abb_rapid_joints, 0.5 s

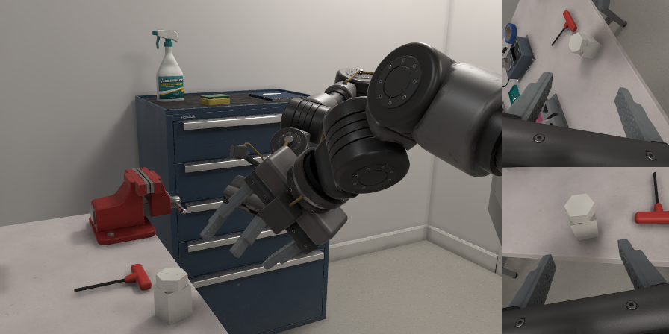R joints 101 -6 -101 79 -34 -10 -64, 594 230 100, 39 68 -62, 87 -49 0, 74. L joints -16 100 41 130 -58 3 -137, 483 395 195, 67 -32 -67, -69 4 -72, 74. Torso joints 525. Camera 298 928 435, 32 -91 -26, -94 -33 0
T_ROB_R: MoveAbsJ [100.8,-5.9,-101.0,79.0,-33.8,-10.3,-64.3], vmax, fine, tool0;
T_ROB_R: g_MoveTo 74.4;
T_ROB_L: MoveAbsJ [-16.5,99.8,41.2,130.4,-57.6,3.1,-136.8], vmax, fine, tool0;
T_ROB_L: g_MoveTo 74.2;
Set_torso [525.5];

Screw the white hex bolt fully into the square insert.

T_ROB_R: MoveAbsJ [101.3,-5.9,-100.9,79.1,-34.5,-9.9,-64.1], vmax, fine, tool0;
T_ROB_L: MoveAbsJ [-16.5,99.8,41.2,130.5,-57.6,3.1,-136.7], vmax, fine, tool0;
